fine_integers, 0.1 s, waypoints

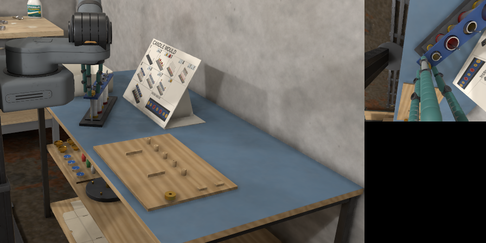R 346 349 142, -1 0 -100, 53 85 0, 37. Base. Camera -216 -1268 693, 48 80 -37, 87 -50 5
34571,34938,14204,-8693,-30092,-33,3748,0,0,0

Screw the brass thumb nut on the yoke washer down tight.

34579,34981,14234,-10191,-29619,-40,2252,-4,54,2
